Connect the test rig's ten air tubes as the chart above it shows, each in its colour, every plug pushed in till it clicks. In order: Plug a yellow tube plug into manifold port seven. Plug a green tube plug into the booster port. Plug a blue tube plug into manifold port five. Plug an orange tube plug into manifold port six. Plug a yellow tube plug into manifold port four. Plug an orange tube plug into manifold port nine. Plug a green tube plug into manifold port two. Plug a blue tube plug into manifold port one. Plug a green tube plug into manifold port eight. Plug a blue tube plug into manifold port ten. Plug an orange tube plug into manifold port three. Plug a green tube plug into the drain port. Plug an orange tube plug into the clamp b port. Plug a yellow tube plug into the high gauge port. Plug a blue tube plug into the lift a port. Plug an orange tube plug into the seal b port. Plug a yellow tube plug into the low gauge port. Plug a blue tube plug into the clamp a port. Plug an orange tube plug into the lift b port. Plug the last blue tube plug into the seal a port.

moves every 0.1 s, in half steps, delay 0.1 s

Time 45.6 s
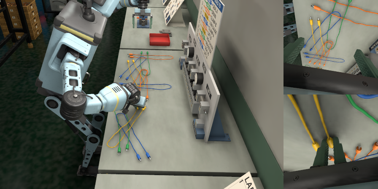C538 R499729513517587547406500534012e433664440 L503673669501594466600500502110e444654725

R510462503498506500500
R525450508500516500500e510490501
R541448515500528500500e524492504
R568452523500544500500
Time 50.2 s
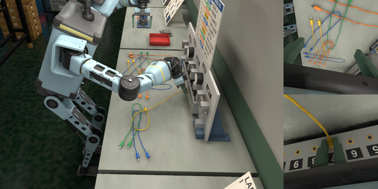C538 R569716536548588499501500600012e488672483 L502672669501594466600500502110e444654725

R502502500500500498500
hold
R504502500
hold
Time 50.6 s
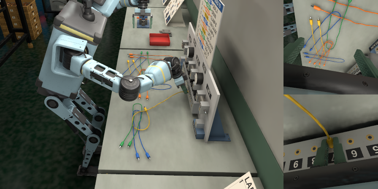C538 R569716536549587499501500600012e488673483 L503672669501594466600500502110e444654725

hold
R500502500
R496502500500500498500
hold
hold
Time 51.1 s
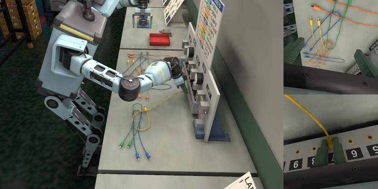C538 R569716536550587499501500600012e488673483 L503673669501594466600500502110e444654725

hold
R500500500500500500500
hold
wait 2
R498500500500500500516
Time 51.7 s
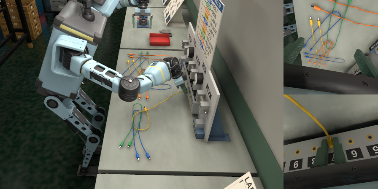C538 R569716536550586499501500600012e487673483 L503673669501594466600500502110e444654725

hold
hold
hold
R496496498
R486486497500502502500
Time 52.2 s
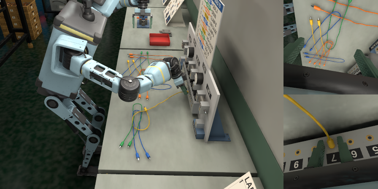C538 R569717536550586499501500600028e487673482 L503672669501594466600500502110e444654725

R469476490500508502500
R448466478500518500500
R429464459500532500500
R414468440500548502500
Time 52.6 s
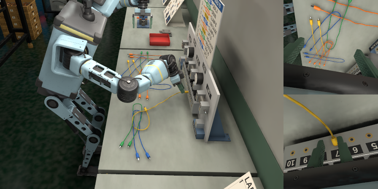C538 R562712534550587496508500600028e485671478 L503673669501594466600500502110e444654725

R407476428500558502500e469488452
R408484420500562500500e465490452
R412492412500562500500e461496453
R417502404500562502500e454500451
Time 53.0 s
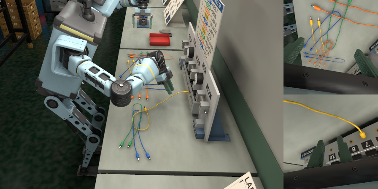C538 R543706519545587477546499589028e478669468 L503672669501594466600500502110e444654725

R424510397500562502503e451502453
R430512395500562502500e446490452
R430516393500560502500e442480452
R430514393500560502500e436482452
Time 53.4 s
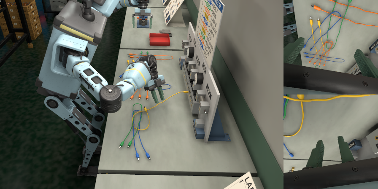C538 R526707498530587460581499559031e467669457 L503672669501594466600500502110e444654725

R430516395500560502500e435488457
R430516397498560502500
R430516397498560502500
R431518399500558500500
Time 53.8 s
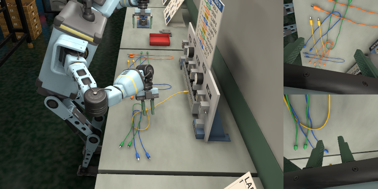C538 R510710475509587451599500517031e452666447 L503673669501594466600500502110e444654725

R433522403500556500500
R438526412500552500500
R449526427500542500500
R466520450500530502500
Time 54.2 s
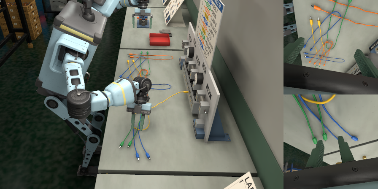C538 R495715454488587452597500475031e437663440 L503672669501594466600500502110e444654725

R480514471500518502500
hold
hold
hold
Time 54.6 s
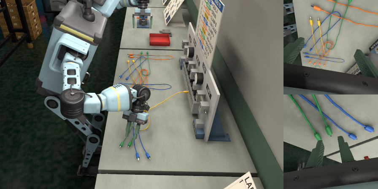C538 R490718446480587455592500460031e432661439 L503673669501594466600500502110e444654725

R500500500
R500500500500500500497
R498506498500498500500
R496514496500496500496
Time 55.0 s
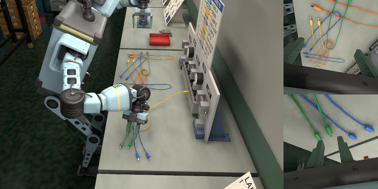C538 R490718446480587454592500460028e432661439 L503672669501594466600500502110e444654725

R492524495500494500500
R490532495500494500500
R494532496
R498528498500498500500
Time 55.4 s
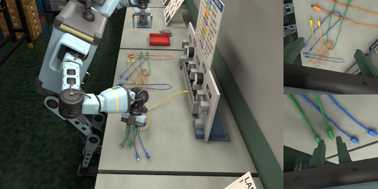C538 R488723445482587454593500464024e431661439 L503672669501594466600500502110e444654725

R500522500
R500516500500500500493
R502508500
R504502498500500498480
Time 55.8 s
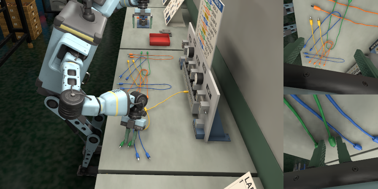C538 R488728445482587453593500464020e431662439 L503672669501594466600500502110e444654725

R504500498
R502498500
R504484502500496500500
R508466501500492500500
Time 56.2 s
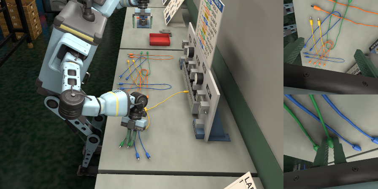C538 R489728445483587453593499464012e431663439 L503672669501594466600500502110e444654725

R520452503500482500500
R534446506500470500500
R557452512498450500500
R579462516498430500500
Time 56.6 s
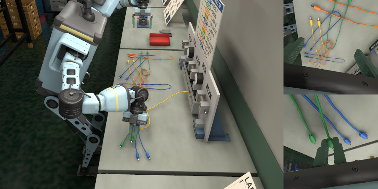C538 R493719446489587452597499478012e431661439 L503672669501594466600500502110e444654725

R594472521500416500500e520494505
R602478527500408500500
R604478529500404500500
R602480531500402500500
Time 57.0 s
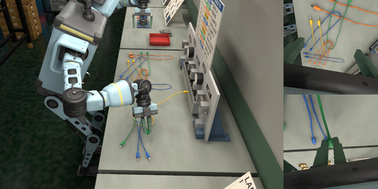C538 R513712450518587454593500537012e435661440 L503672669501594466600500502110e444654725

R602482531500406498500
R599486533502410498500
R596492529502420498500
R592500524500436498500
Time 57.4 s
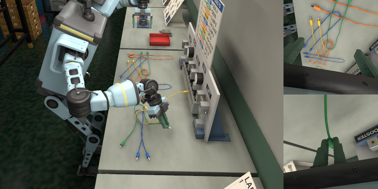C538 R535708457544587477546500589012e440662441 L503672669501594466600500502110e444654725

R586510520500452500500e558510524
R579516514500466500500
R565516509500478498500
R547514507502486498500
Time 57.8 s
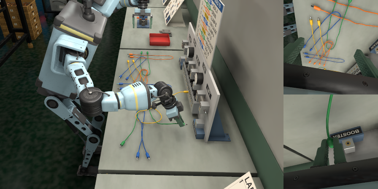C538 R554709461549587495509500600012e452664446 L503673669501594466600500502110e444654725

R528510504500492500500
R514504501500496500500
hold
R500500500
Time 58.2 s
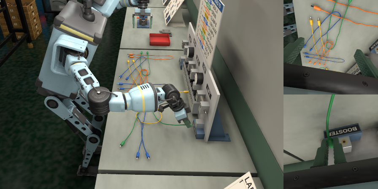C538 R561712461550587499501500600012e458666450 L503672669501594466600500502110e444654725

hold
hold
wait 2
R500502502
R502504506
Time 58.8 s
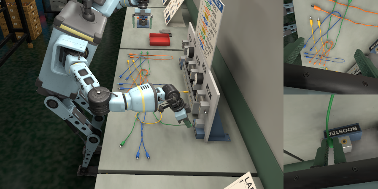C538 R561712462550587499501500600012e458666450 L503672669501594466600500502110e444654725

R503504508
R503506510
R503506510
R503506510
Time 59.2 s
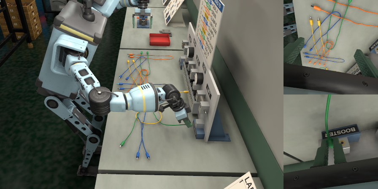C538 R562713463550587499501500600012e459667450 L503672669501594466600500502110e444654725

R501506510
R501506510
R503506510500500502500
R503506510
